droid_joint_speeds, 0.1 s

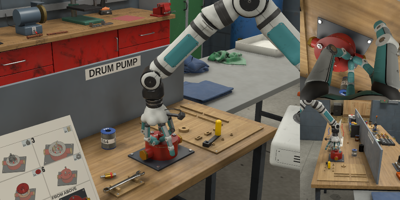R joints -11 35 102 -8 47 -20, 579 78 917, -5 -11 -99, 81 58 -10, 9, tips 0 -11 134, 90 -29 145, 11 9 134, -4 11 133, -90 -29 145. Torso joints 701. Base. Camera -1 1384 1613, 40 -85 -35, -91 -42 -1

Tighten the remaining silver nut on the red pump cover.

[0.02, 0.02, -0.03, 0.07, 0.05, 0.54, 0.94, 0.000, 0.000, 0.000, 0.000, 0.000, 0.000, -0.009, 0.005, -0.012, 0.000, 0.000, 0.000, 0.000, 0.000, 0.000, 0.000, 0.000, 0.000, 0.00]
